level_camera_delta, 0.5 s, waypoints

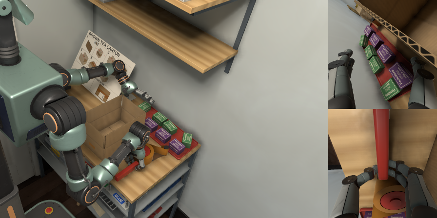R 48 1145 849, 0 100 0, -74 0 67, 15, tips 0 -15 144, 12 18 146, -12 17 146. L 45 1054 1161, 61 64 -47, -75 66 -6, 126, tips 0 75 145, 12 -74 147, -12 -74 147. Base. Camera 1178, 11 67 74, 99 -16 0

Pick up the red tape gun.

R496464516506517531485t500528484i500475489m500474488 L500500500i500500500m500500500 B500500500
